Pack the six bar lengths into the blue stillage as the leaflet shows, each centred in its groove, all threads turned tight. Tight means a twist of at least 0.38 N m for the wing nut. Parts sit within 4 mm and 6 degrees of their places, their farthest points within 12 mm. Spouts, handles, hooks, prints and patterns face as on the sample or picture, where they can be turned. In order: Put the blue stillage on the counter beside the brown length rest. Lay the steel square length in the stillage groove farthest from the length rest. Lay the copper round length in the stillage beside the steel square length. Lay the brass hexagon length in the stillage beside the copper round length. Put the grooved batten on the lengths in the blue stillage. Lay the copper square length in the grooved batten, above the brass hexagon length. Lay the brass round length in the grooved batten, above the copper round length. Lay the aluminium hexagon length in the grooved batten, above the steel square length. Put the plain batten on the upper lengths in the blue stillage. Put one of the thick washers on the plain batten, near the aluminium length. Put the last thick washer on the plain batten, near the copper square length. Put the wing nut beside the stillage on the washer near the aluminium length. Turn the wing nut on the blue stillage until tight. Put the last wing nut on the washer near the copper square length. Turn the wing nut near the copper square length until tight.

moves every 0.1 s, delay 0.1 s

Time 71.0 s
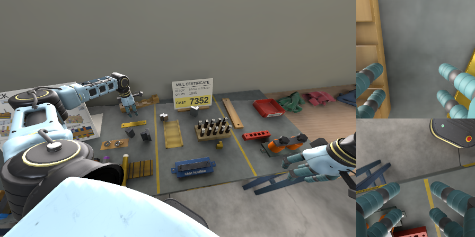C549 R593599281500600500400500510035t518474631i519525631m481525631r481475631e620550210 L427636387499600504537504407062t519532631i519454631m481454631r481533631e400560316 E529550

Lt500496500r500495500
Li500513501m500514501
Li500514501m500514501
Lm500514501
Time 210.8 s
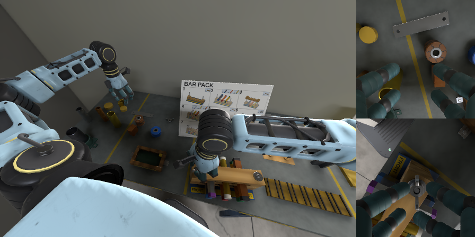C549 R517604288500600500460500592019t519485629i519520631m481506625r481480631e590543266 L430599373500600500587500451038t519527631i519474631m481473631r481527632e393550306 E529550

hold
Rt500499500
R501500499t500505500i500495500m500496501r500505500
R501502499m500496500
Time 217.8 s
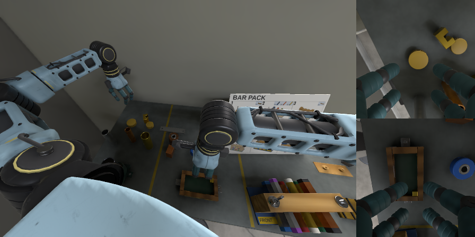C550 R517599288500600500516500599017t518483631i519517631m481517631r481483631e591540265 L431599373500600500587500451038t519527631i519474631m481473631r481527632e393550306 E529550

B497546492
B497541493
B498534494
B498526495
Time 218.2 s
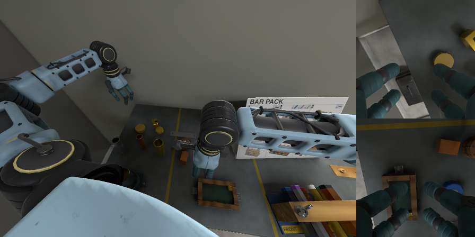C550 R517599288500600500516500599017t518483631i519517631m481517631r481483631e591540265 L431599373500600500587500451038t519527631i519474631m481473631r481527632e393550306 E529550

B499518496
B499511497
hold
hold
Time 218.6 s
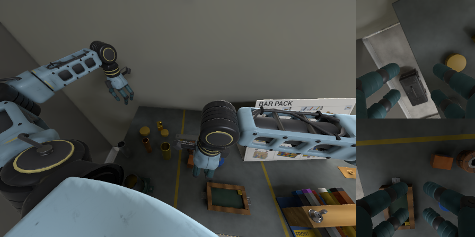C550 R518599288500600500516500599017t518483631i519517631m481517631r481483631e591540264 L431599373500600500587500451038t519527631i519474631m481473631r481527632e394550306 E529550

hold
hold
hold
R501489501
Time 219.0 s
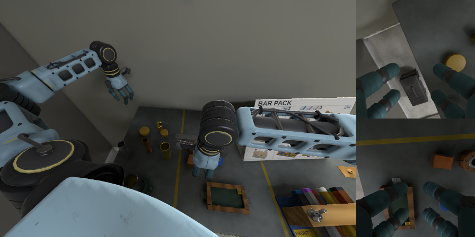C549 R517599288500600500516500599017t518483631i519517631m481517631r481483631e590540265 L430599373500600500587500451038t519527631i519474631m481473631r481527632e392550306 E529550

R505481505500499500500
R516484518500496500500
R527495532500493500500
R536506542500491500500
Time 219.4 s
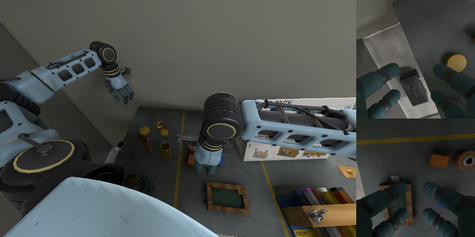C549 R519595290500600500515500599017t518483631i519517631m481517631r481483631e591538264 L430599373500600500587500451038t519527631i519474631m481473631r481527632e393550306 E529550

R540512547500491500500
R541515548501491500500
R541517548501490500500e503509499
R540520547501490499500
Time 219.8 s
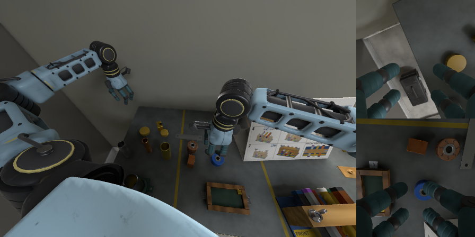C550 R531598305499600499505501600017t518483631i519517631m481517631r481484631e594542262 L430599373500600500587500451038t519527631i519474631m481473631r481527632e393550306 E529550

R539524546501490499500
R537530544501491499500
R534537540502492499500
R528545533502493500500
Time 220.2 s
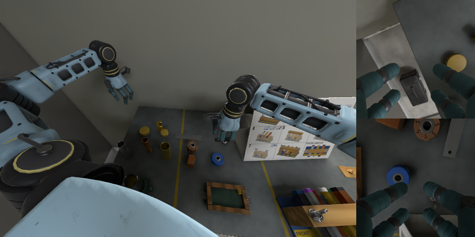C549 R544605321500600499494501600017t518483631i519517631m481517631r481484631e594546263 L430599373500600501587500451038t519527631i519474631m481473631r481527632e393550306 E529550

R522549525502495500500
R514546515
R508538507501498499500e493516503
R503524502
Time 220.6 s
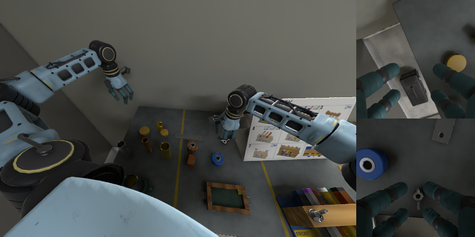C550 R552620330499600499488501599017t518483631i519517631m481517631r481484631e591554265 L430599373500600500587500451038t519527631i519474631m481473631r481527632e392550306 E529550

R501512500
R500504499
hold
hold
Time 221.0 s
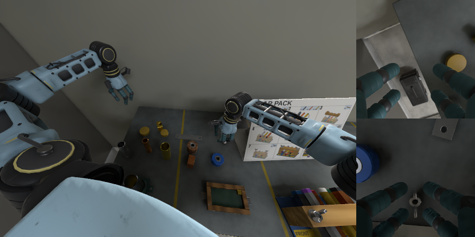C550 R552626331500600500486500599017t518483631i519517631m481517631r481484631e590557266 L430599373500600500587500451038t519527631i519474631m481473631r481527632e393550306 E529550

R499509498
R499518497
R499526497
R499526497
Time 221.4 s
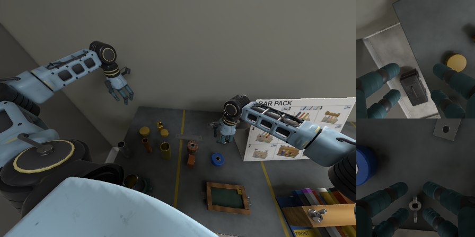C550 R552630331500600500487500599017t518483631i519517631m481517631r481484631e590558266 L430599373500600500587500451038t519527631i519474631m481473631r481527632e393550306 E529550

R499524498
R500519498
R500512498
hold
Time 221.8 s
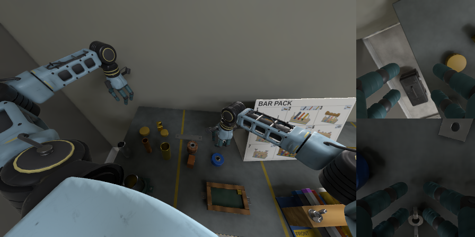C550 R552638331500600500487500599017t518483631i519517631m481517631r481484631e588563266 L430599373500600500587500451038t519527631i519474631m481473631r481527632e392550306 E529550

hold
Rt500504500i500495500m500495500r500505500
hold
Rt500504500i500495500m500495500r500505500
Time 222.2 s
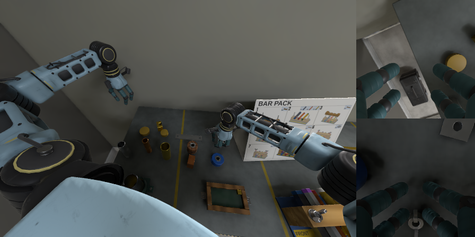C550 R552639331500600500486500599013t518485631i519515631m481515631r481485631e588563266 L430599373500600500587500451038t519527631i519474631m481473631r481527632e393550306 E529550

Rt500504500i500495500m500495500r500505500
Rt500504500i500495500m500495500r500505500
Rt500504500i500495500m500495500r500505500
Rt500505500i500495500m500499500r500501500
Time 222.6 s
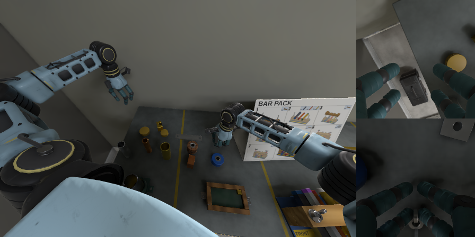C550 R552639331500600500486500599003t518490631i519509631m481510631r481490632e588563266 L430599373500600500587500451038t519527631i519474631m481473631r481527632e393550306 E529550

Ri500496500
Rt500502499i500495498m500494497r500507497
Rt500511494i500481489m500478489r500522489
Rt500507496i500488493m500486493r500515493
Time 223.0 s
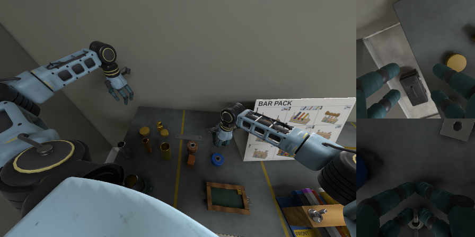C550 R552639331500600500486500599000t518493631i519506631m481509631r481491631e588563266 L430599373500600500587500451038t519527631i519474631m481473631r481527632e393550306 E529550

Rt500501499i500497498m500494498r500506498
Rt500500499
Ri500498499
hold
R497500498t500501500
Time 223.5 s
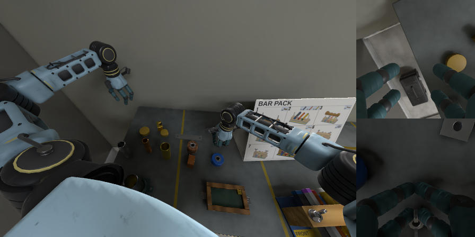C550 R552639331500600500486500599000t518492630i519505630m481509631r481492632e588563266 L430599373500600500587500451038t519527631i519474631m481473631r481527632e393550306 E529550

R491500497
R486500496
R482500496i500497498
R481500496t500502499
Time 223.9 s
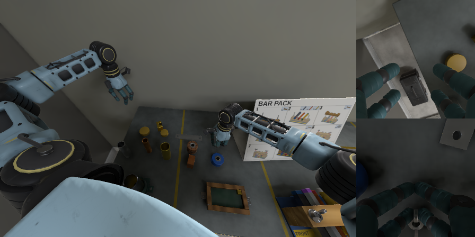C550 R549639330500600500487500599000t518492630i519505630m481509631r481492632e587563267 L430599373500600500587500451038t519527631i519474631m481473631r481527632e392550306 E529550

R481499496
R485499496i500496499
R491499497
Rt500501500i500498499m500495498r500505498
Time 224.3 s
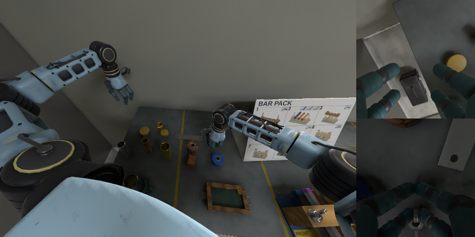C550 R543639330501600500486500599000t518492630i519505630m481509631r481492632e585564268 L430599373500600500587500451038t519527631i519474631m481473631r481527632e393550306 E529550

Rt500497501i500503500m500500499r500500499
Rt500493501i500509501m500506500r500494500
Rt500492501i500511501m500507500r500492500
Rt500494500m500507500r500493500
